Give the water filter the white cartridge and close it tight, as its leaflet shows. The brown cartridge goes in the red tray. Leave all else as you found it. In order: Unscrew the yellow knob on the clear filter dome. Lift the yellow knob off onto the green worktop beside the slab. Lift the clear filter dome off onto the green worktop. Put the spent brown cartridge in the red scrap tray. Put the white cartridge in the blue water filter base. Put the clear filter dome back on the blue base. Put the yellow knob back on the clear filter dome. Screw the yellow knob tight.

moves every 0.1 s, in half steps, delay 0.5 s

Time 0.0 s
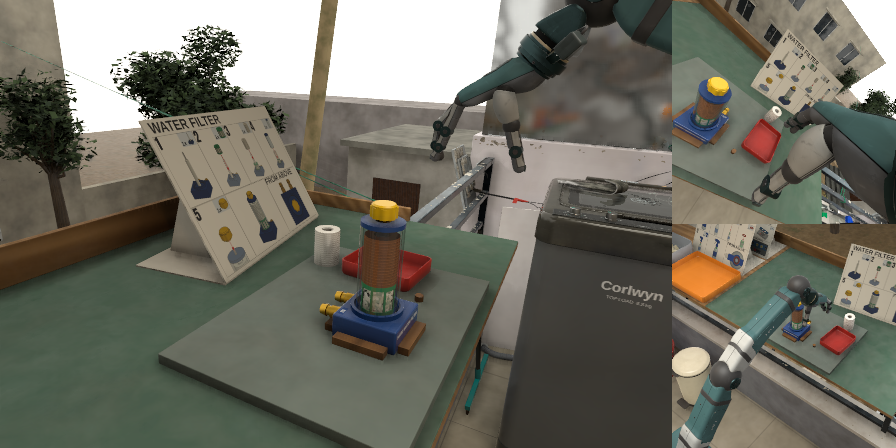C519 R552526405500600500418500557096t515488623i521606624m504606625e642517346

hold
R500494500e500496500
R500482500e500482500
R500468500e500466500
R500454500e496460502
R500444500e491464505
R500450500e493464505
R500458500e499462502
R500462500e500460500
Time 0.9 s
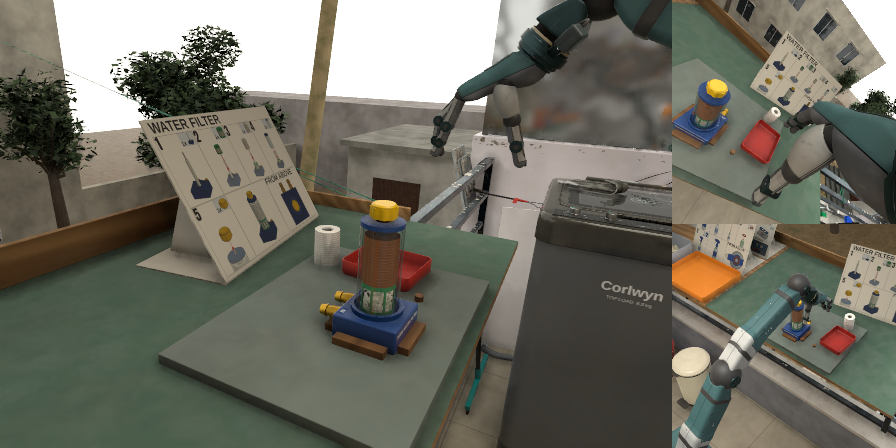C519 R552524405500600500418500557096t515488623i521606624m504606625e642515346

R500462500e501458498
R500464500e504456498
R500472500e511450493
R500488500
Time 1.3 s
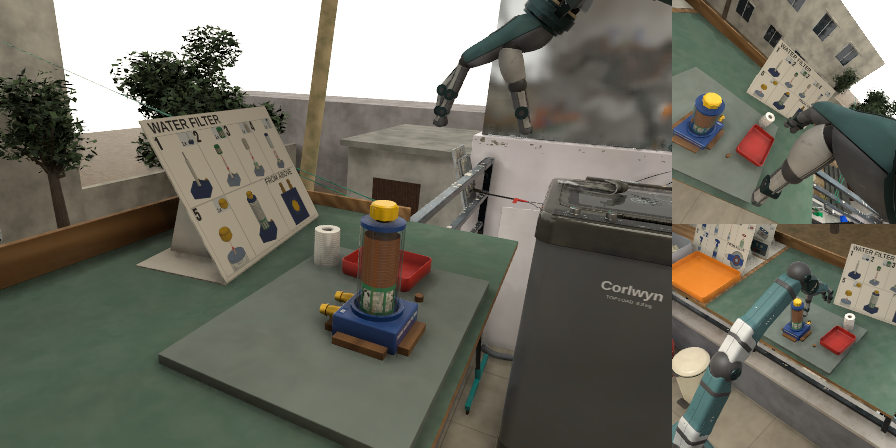C519 R552513405500600500418500557096t515488623i521606624m504606625e641507347

hold
hold
hold
hold
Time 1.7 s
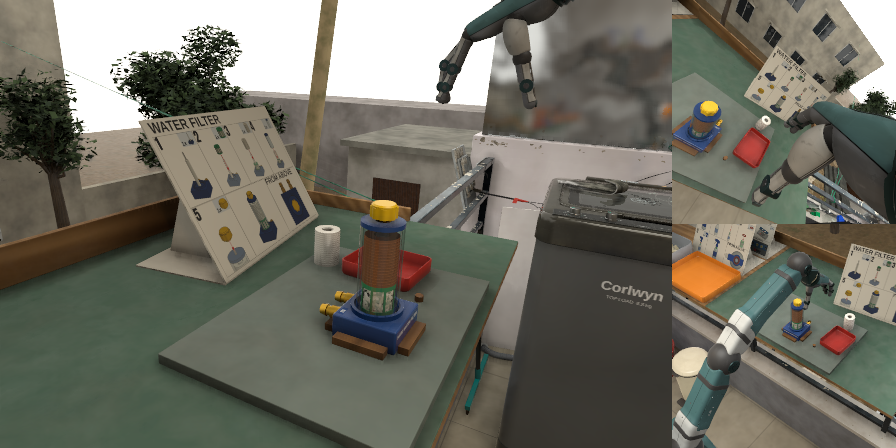C519 R552505404500600500418500557096t515488623i521606624m504606625e641498347

B504500503
R500498500 B514500513
B528501528
B542502541
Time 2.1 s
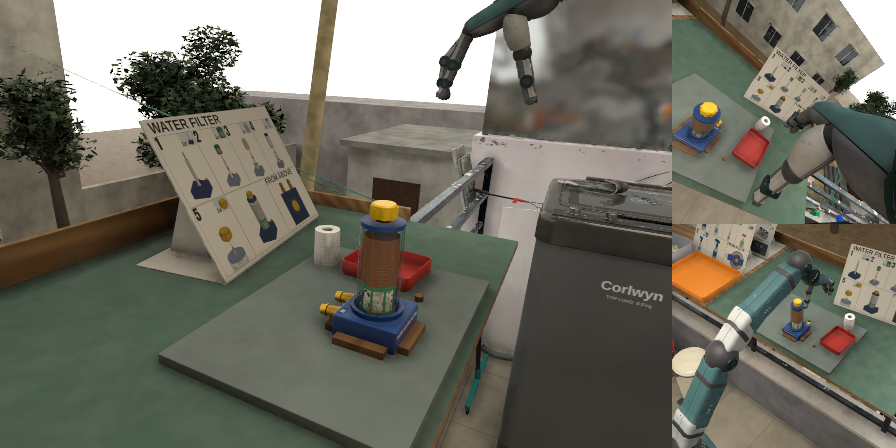C519 R552504404500600500418500557096t515488623i521606624m504606625e642494346

R494504501 B552502549
R496502499 B557503553
B558503555
B554503551
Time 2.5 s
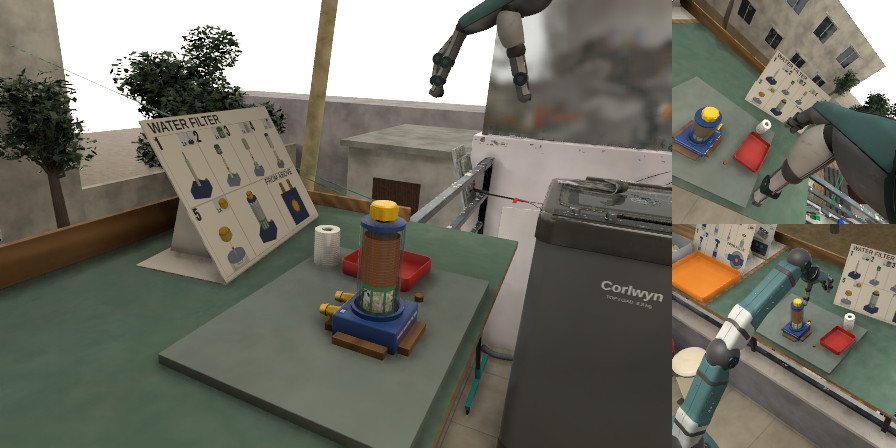C519 R547503403500600500416500555096t515488623i521606624m504606625e640494347

B546502543
B534501531
R506496499 B520500517
hold
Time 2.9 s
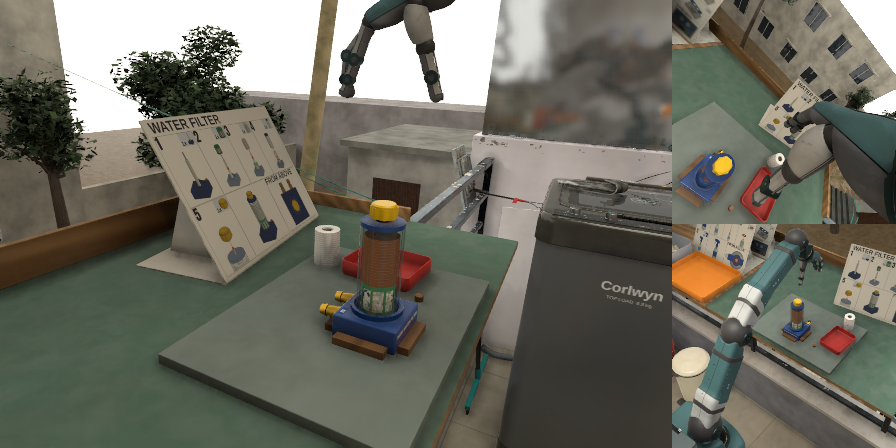C519 R514504390500600500409500541096t515488623i521606624m504606625e617494349

R506496502
hold
hold
hold
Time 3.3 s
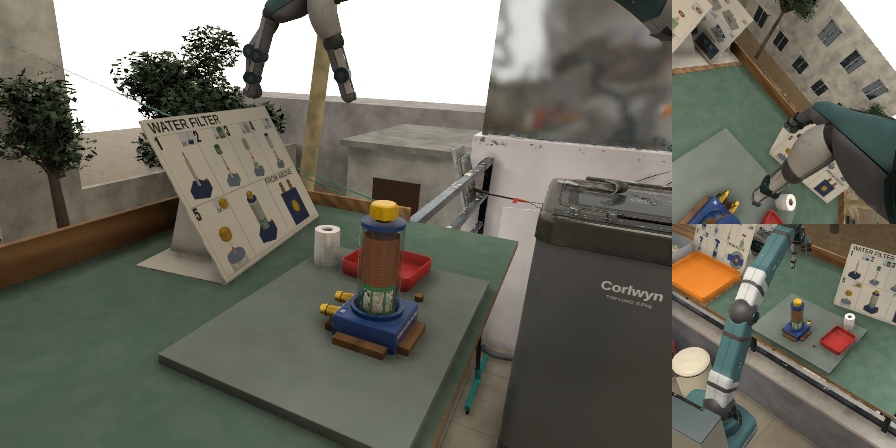C519 R490504378500600500405500530096t515488623i521606624m504606625e595494349

hold
hold
Rt515509502i501506498m500502500
Rt545536498i502518491m500514497
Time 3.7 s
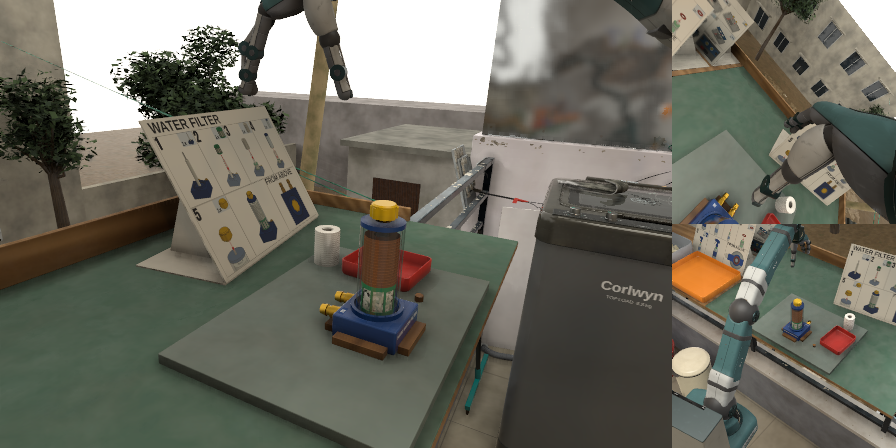C519 R490504378500600500405500530096t515488623i521606624m504606625e593494349

Rt559566481i504527484m500523494
Rt541586461i504530477m500535485
Rt502582453i503520483m500529483
Rt480555467i502511489m500519487
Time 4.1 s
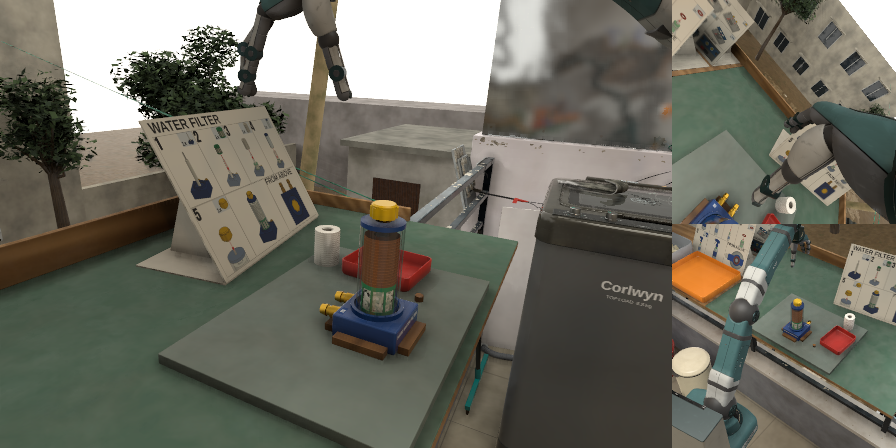C519 R490504378500600500405500530096t515488623i521606624m504606625e593494349

Rt483526484i501505495m500510492
Rt491508495i500498501m501502498
Rt498500501i498475512m501483510
Rt503497503i497452510m501456515
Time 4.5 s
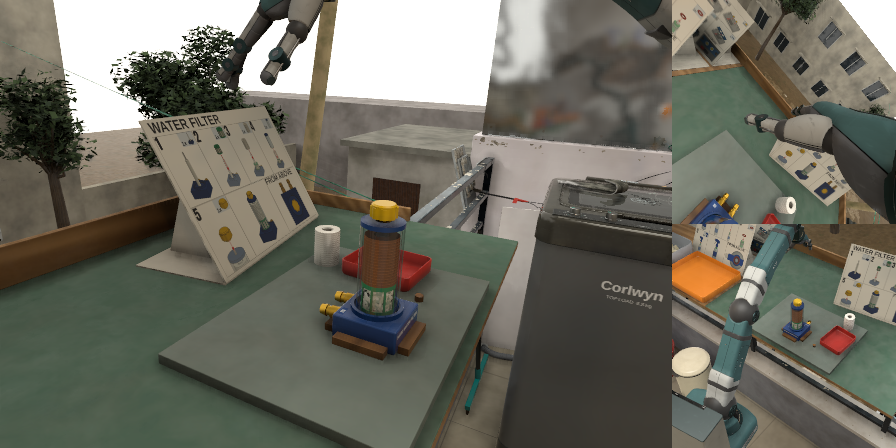C519 R490504378500600500405500530058t579563599i525635607m504638616e593494349

Rt505494504i498450499m500445506
Rt505496502i499469494m500456497
Rt502497502i500488495
Ri500495497m500491495
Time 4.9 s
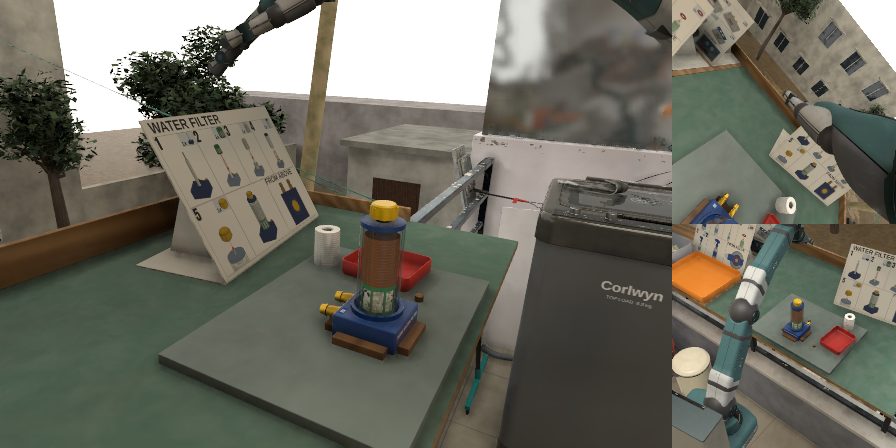C519 R490504378500600500405500530027t560602575i526638604m504650606e593494349

Rm500496497
R502500501i499486492m500484491
R510504503i499487492m500484492
R525510504500502500500i500491495m500490494
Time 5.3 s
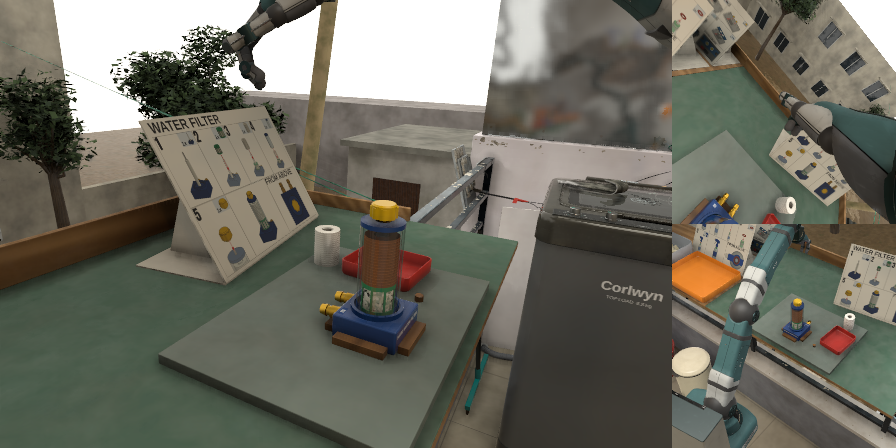C519 R490504378500600500405500530000t564597579i523584608m505591615e593494349

R545520508500504500500i500497498m500497498
R565532511500506500500t498501500i500497498m500496497
R578544514500508500500t496502499i500496497m500496497
R581550514500510500500t501500500i500498499m500498499
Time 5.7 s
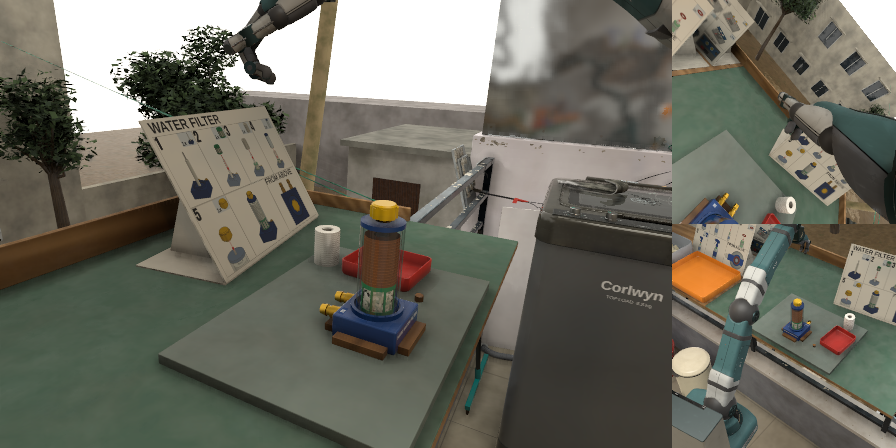C519 R490504378500600500405500530000t564596580i523574602m505577608e593494349

R577556513500508500500t502499500
R568556511500508500500
R549544509
R529528505500502497500
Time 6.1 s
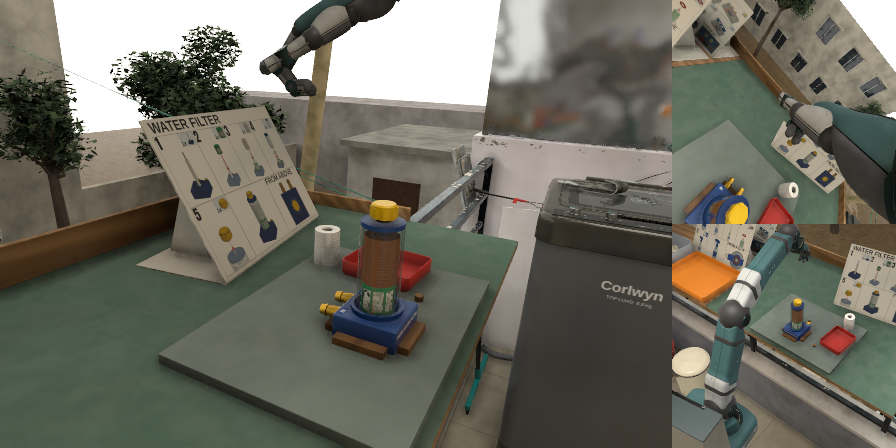C519 R501510380500600500406500533000t563596580i523567597m505569602e607487346

R513514503
hold
R502500501
hold
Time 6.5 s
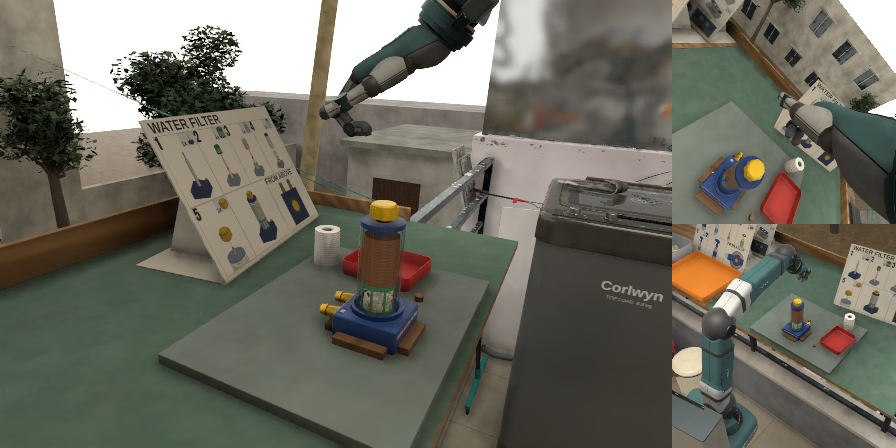C519 R517521382499600500408499539000t564596580i523565597m505568602e625480340

Rt505495502
Rt503491505
Rt503491504
Rt518478507
Rt526469506
Rt524468505
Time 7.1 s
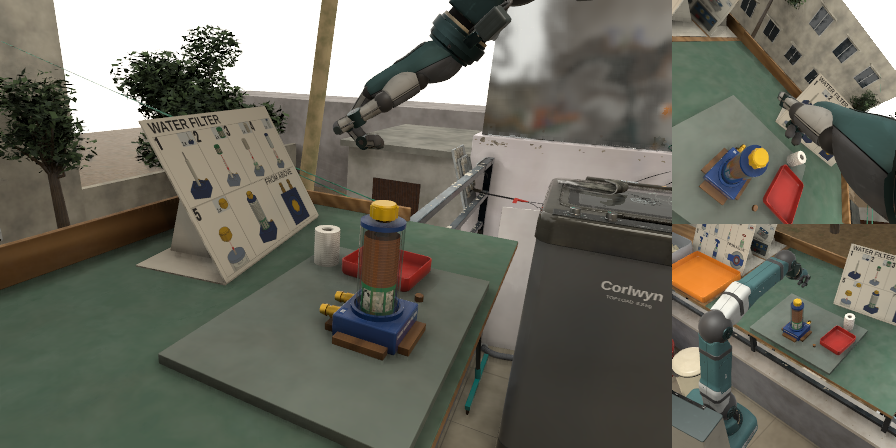C519 R520524382500600500408500540000t565596580i523565597m505568602e628480339

Rt513471505
Rt504474507
Rt500475508
Rt499475506
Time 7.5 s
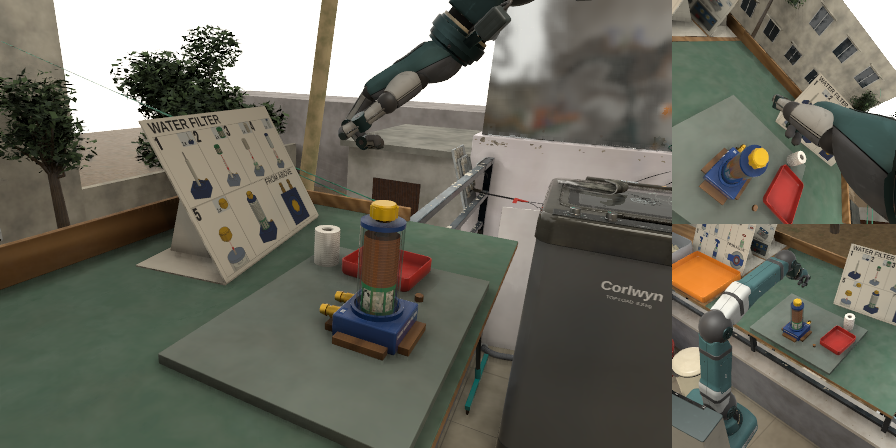C519 R520524382500600500408500540000t571584585i523565597m505568602e628480339

Rt498475505
Rt494475505
Rt493475504
R500500500500502500500t490478504
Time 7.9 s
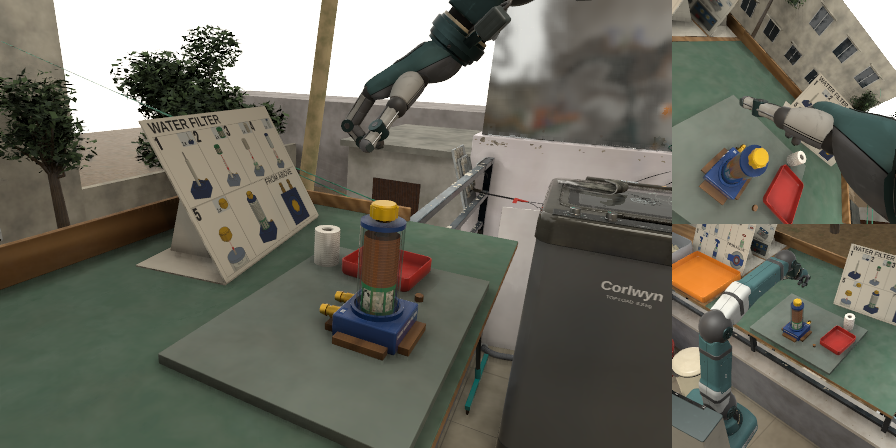C519 R520524382500600500408500540005t595547593i523565597m505568602e628480339

R499502502495504496500t490484504
R499504502490506490500t487490506
R495510503483510479500t485494508
R492514504477516468500t484496508
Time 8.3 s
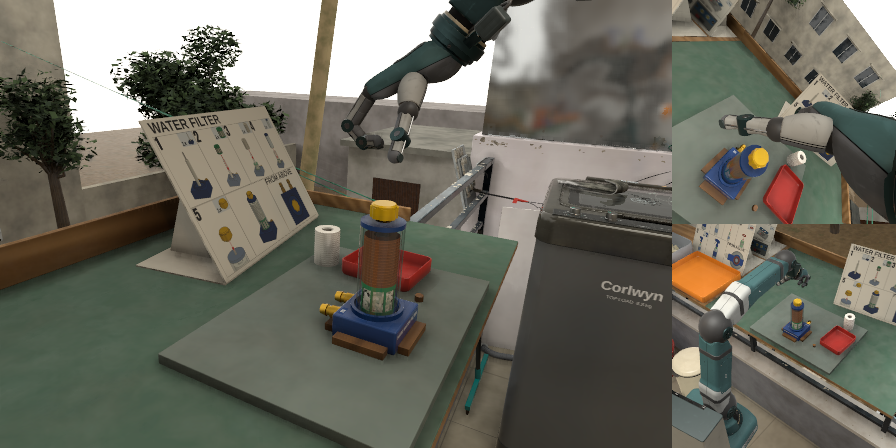C519 R520524382500600500408500540035t592516601i523565597m505568602e628480339

R491516505473520460500t482498508
R491518505474522459500t483499507
R492518504477522458500t482499506
R495518503478520460500t481499505
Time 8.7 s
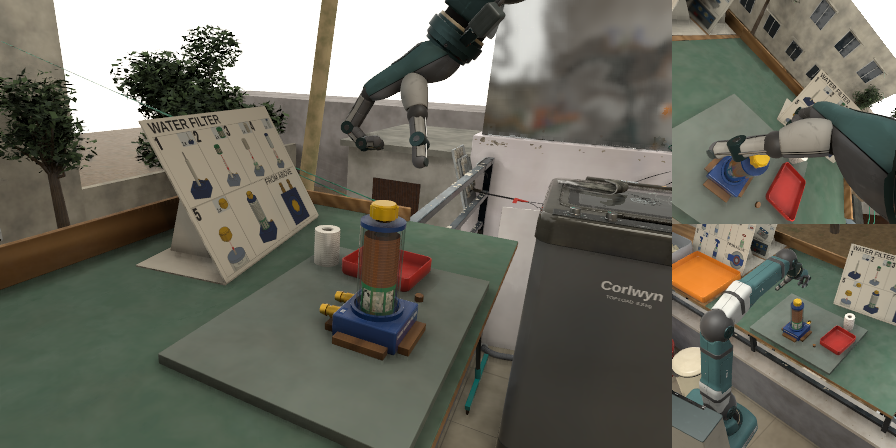C519 R520524382502600498409503541057t581495606i523565597m505568602e626480340

R496514502484516469500t482500504
R497508500491510480500t483501503
R501502498496506489500t483501502
R500502500498502496500t483501501
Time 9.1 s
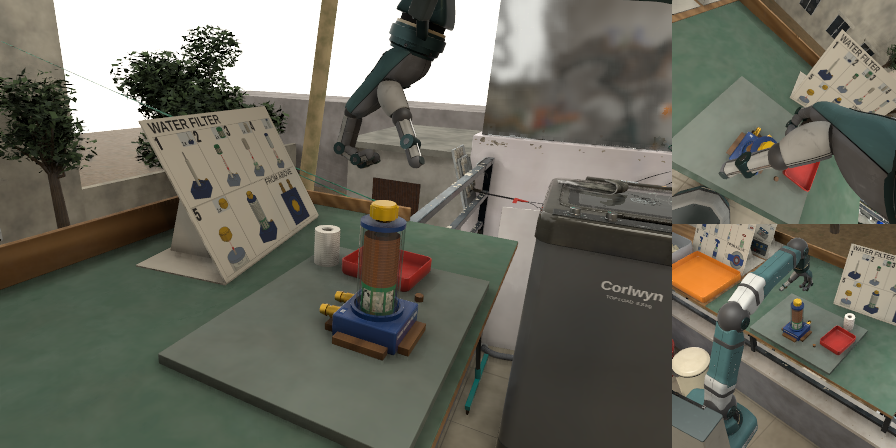C519 R519527382525595479419532549061t560490616i523566597m505568602e609486348

Rt486501500
hold
R501500498500502500500
R502500501500514500500
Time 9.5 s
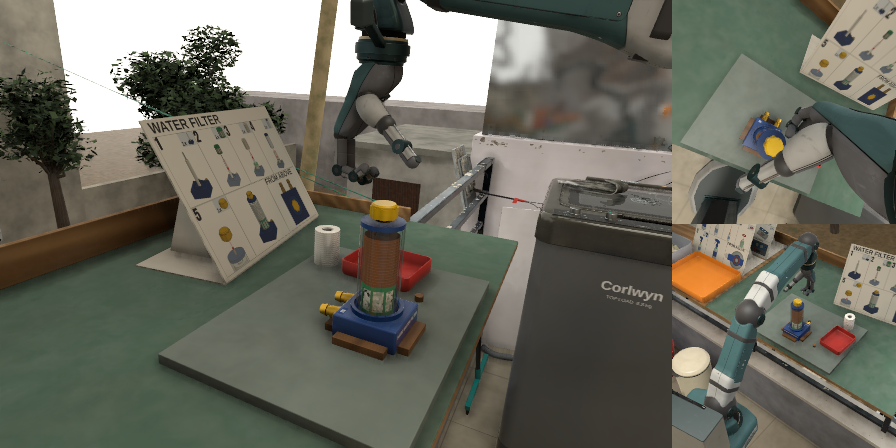C519 R518530382544581461439559553062t535490623i523566597m505568602e594495355

R503500502500532500500
R505502504500564500500
R507502503500592500500
R510502503500608500500
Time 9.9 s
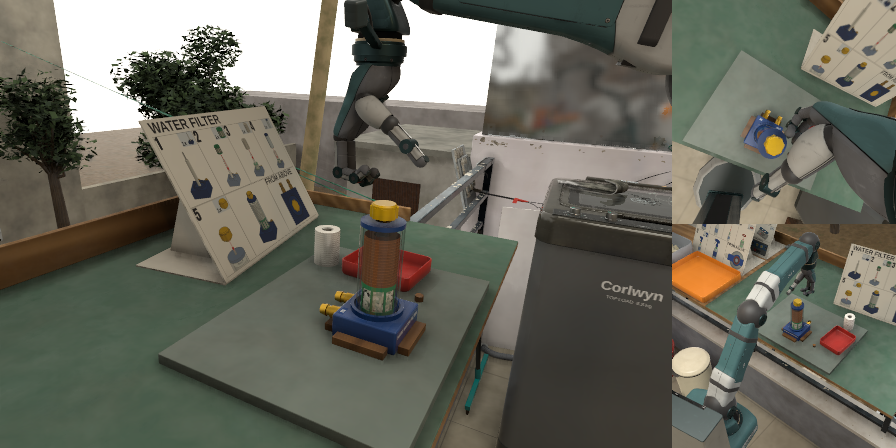C519 R518530382545580460440560553060t516491624i523566597m505568602e593496355

R510504503500614500500
R510504500500616500500
R510504497500614500500
R509504495500612500500
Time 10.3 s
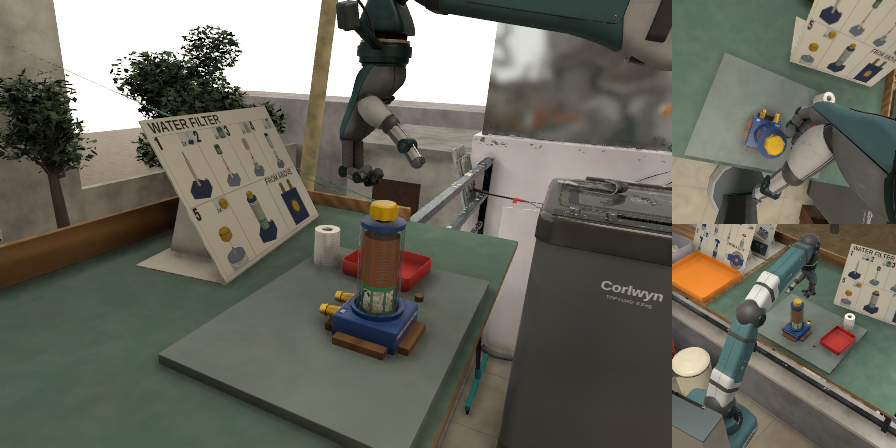C519 R519530382533580450456560567060t515491624i523566597m505568602e595495355

R508504493500610500500
R506502492500606500500
R503502493500598500500
R502504494500574500500
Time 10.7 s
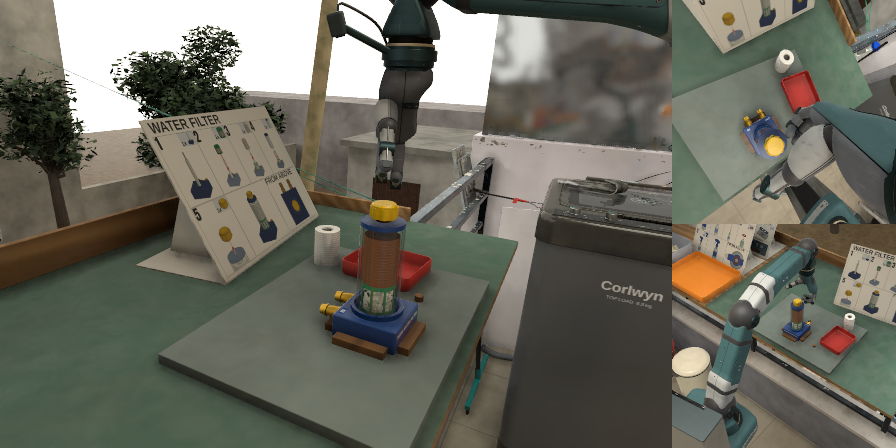C519 R519531382485580442521560577060t515491624i523566597m505568602e603489351

R501502496500548500500
R500500500500524500500
R500500500
hold
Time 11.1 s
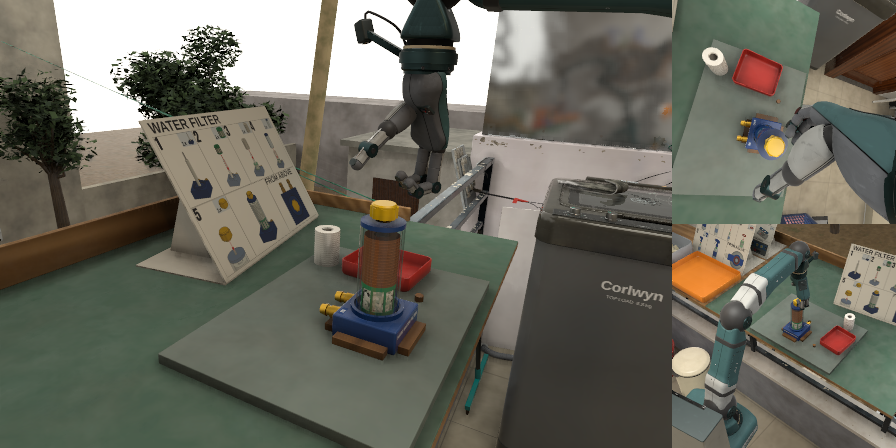C519 R519532382447580472570560538060t515491624i523566597m505568602e609486347

R500500500500500500500
hold
hold
R500508500
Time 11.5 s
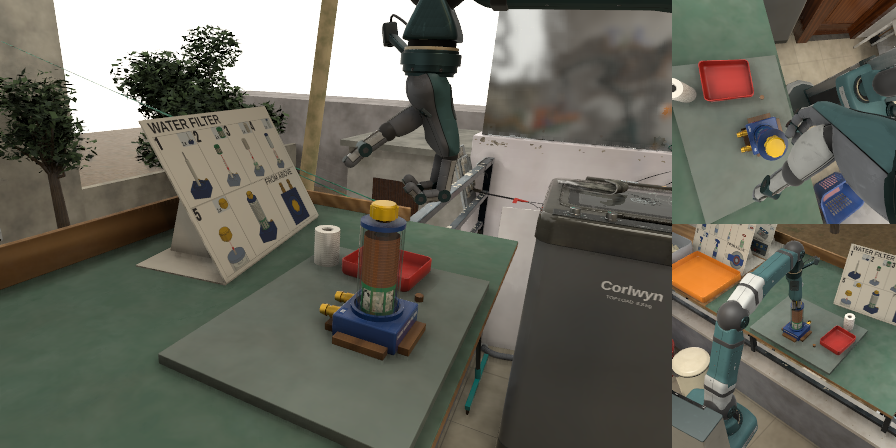C519 R519532382440580495579560507060t515491624i523566597m505568602e610485346

R500520500
R500532500
R500538500
R497532500
R494520501
R494510501
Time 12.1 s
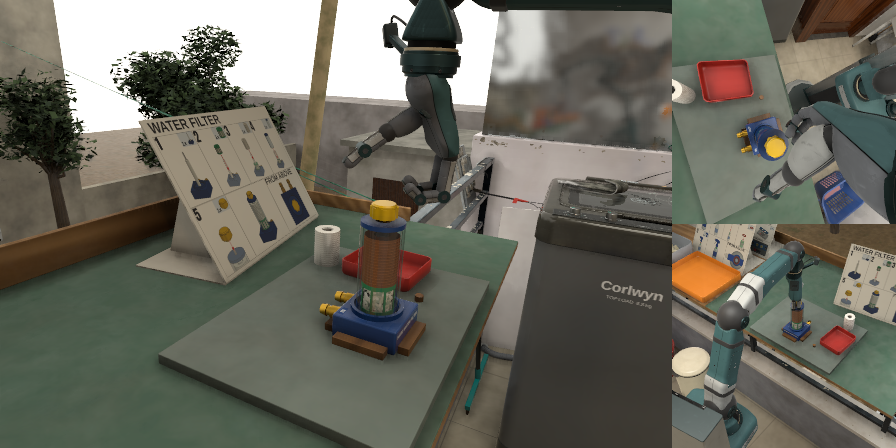C519 R519533382440580495579560507060t515491624i523566597m505568602e610485346

hold
hold
Rt499512501
Rt498522502
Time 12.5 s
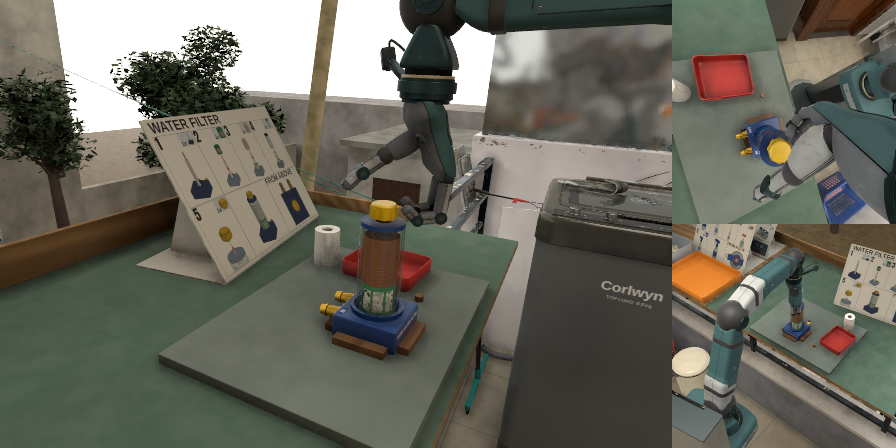C519 R519540382440580495579560507060t515491624i523566597m505568602e610485346

Rt497529502
Rt499529500
Rt502529497
Rt504529494
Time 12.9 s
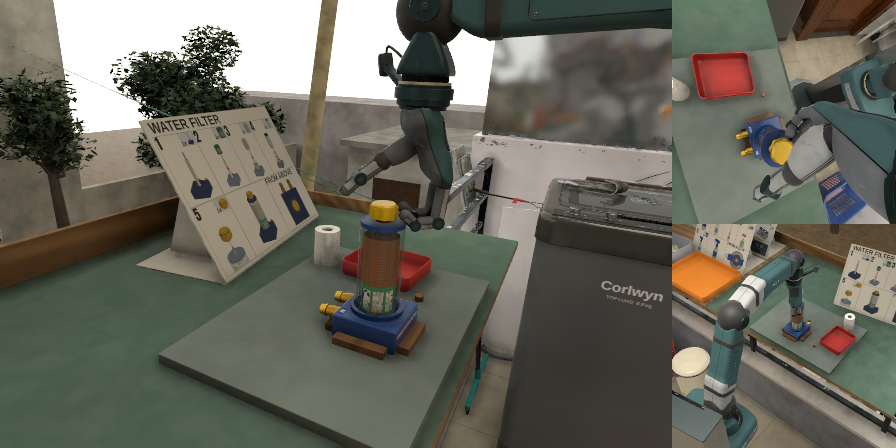C519 R518541382440580495580560507060t515492624i523566597m505568602e610485346

Rt505528493
Rt504528492m500499500
Rt504528491
hold
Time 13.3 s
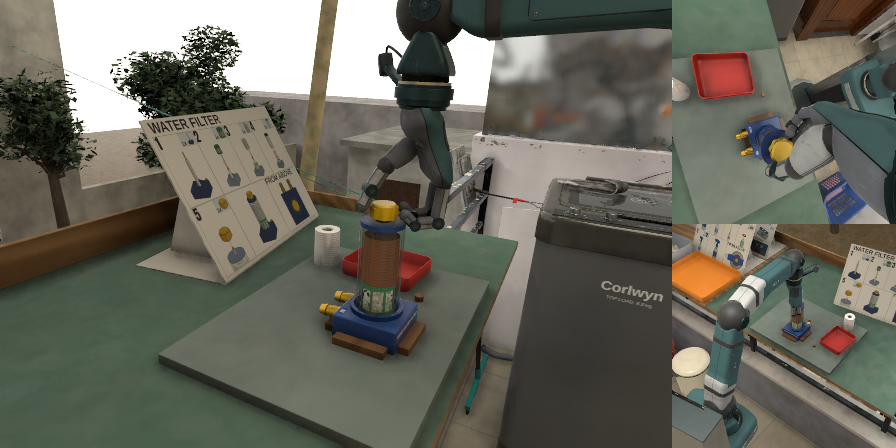C519 R518541382440580495580560507028t513523626i523566597m505568602e610485346

hold
R502506501498486499500
R502506501498470499500
R500504503500446500500
R498504506500422500500
R498506506500408500500
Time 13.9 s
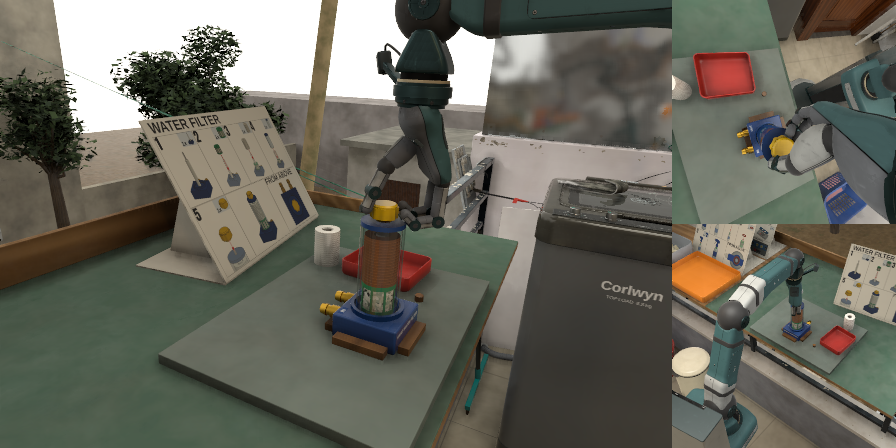C519 R518541382440580495579561507025t514529626i523567597m505570602e610485346

R498506506500402500500
R495506506498400499500
R493506505498398499500
R495506503500396500500
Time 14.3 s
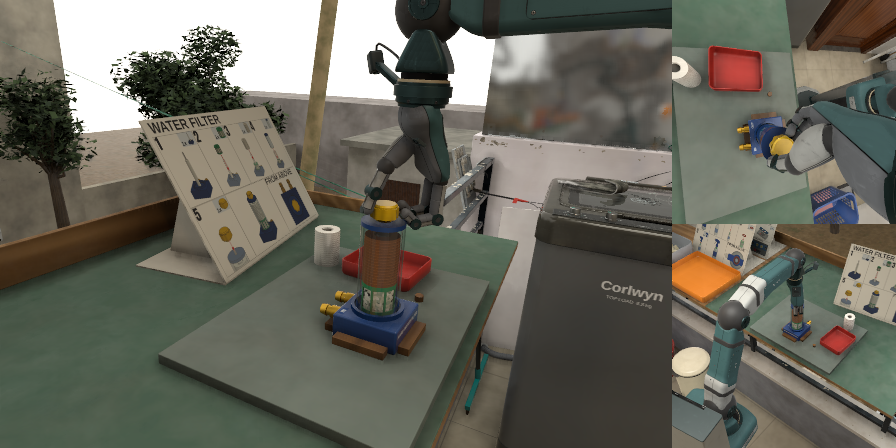C519 R518540381443580482576560525024t516530626i523568596m505570602e609485346

R496506502500396500500
R493506502500394500500
R493506499500394500500
R494506498500392500500
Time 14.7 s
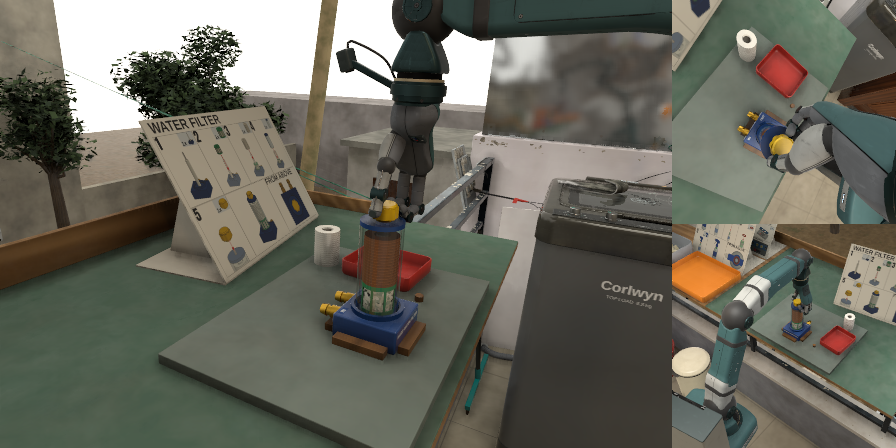C519 R518540381469580449542560568024t516530626i523568596m505570602e607487349

R494506498500390500500
R494506495500390500500
R495506493500388500500
R497506495500388500500
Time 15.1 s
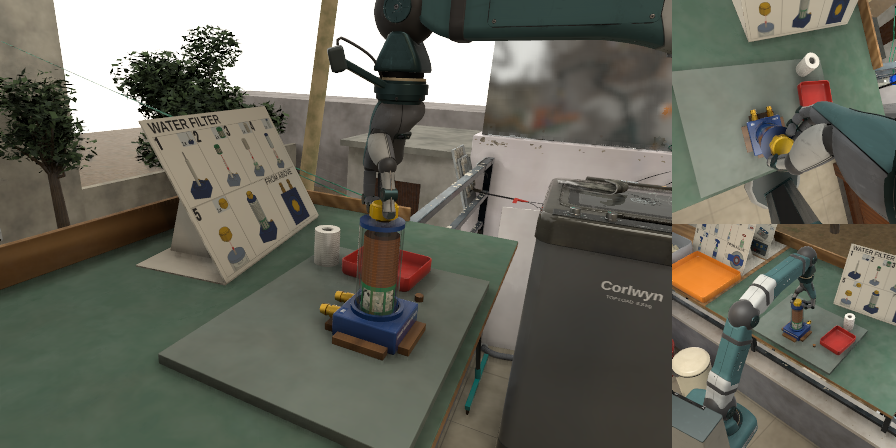C519 R519540381514580441482560578024t516530626i523568596m505570602e601490352

R498506493500388500500
R501506493500388500500
R502506494501388498500
R502506494500388497500
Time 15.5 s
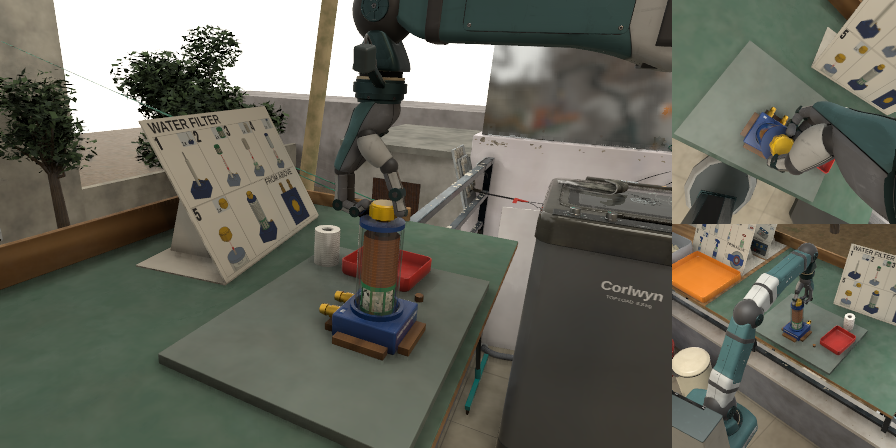C519 R520540382551580469431560541024t516530626i523568596m505570602e596494353

R504506495500390497500
R505506494500390500500
R507504495500390500500
R507504498501392498500
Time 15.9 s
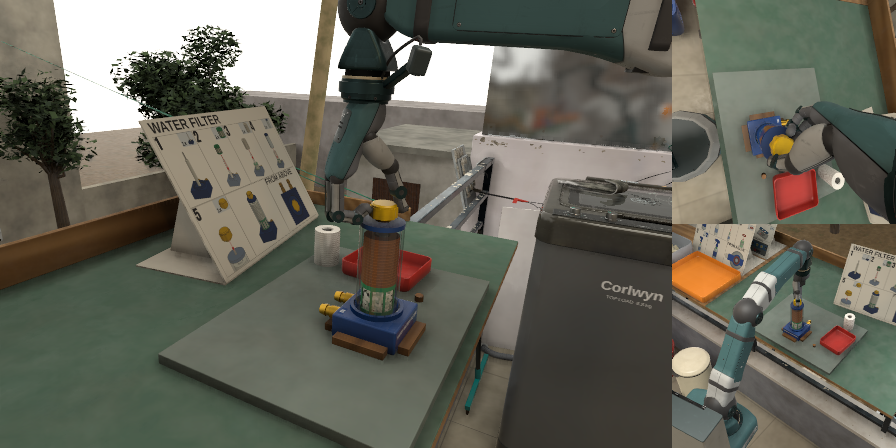C519 R520540383557580518423560477024t516530626i523568596m505570602e593495352

R506506499500394497500
R506506502500398497500
R506506502500406500500
R506506502500430500500
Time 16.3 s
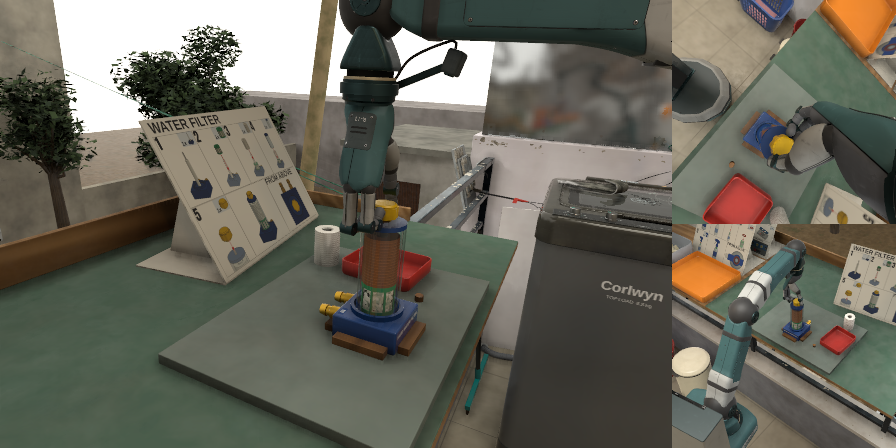C519 R519540383526580554464560428024t516530626i523568596m505570601e596492349

R503506502500456497500
R502506501500478497500
hold
R502506501500498500500
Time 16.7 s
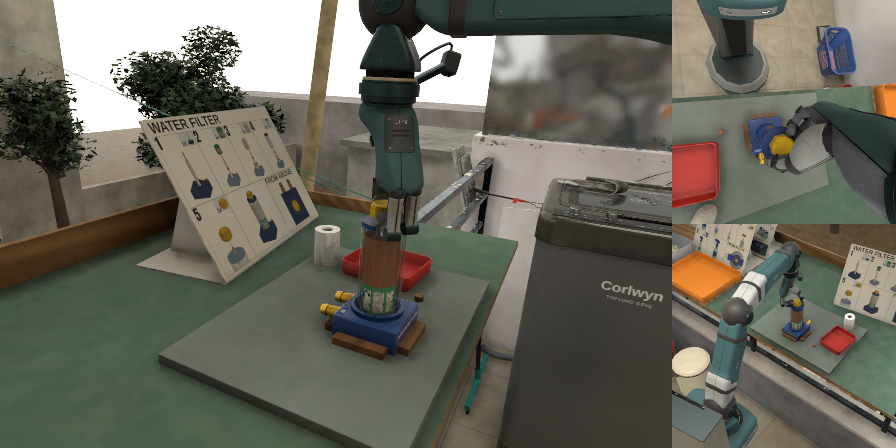C519 R518540383480580557525560424024t516530626i523568596m505570601e602489346

R502506501
hold
Rt500504498i500499500m500499500
Rt500483499
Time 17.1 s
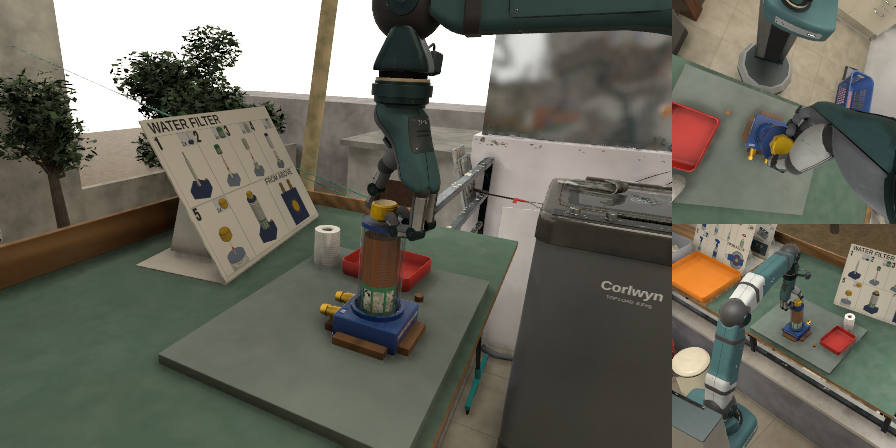C519 R518540383462580547550560438024t516530626i523568596m505570601e605487346

Rt502482499
Rt503479499i500501500m500501500
Rt500488499
Rt498498500
Rt497504500
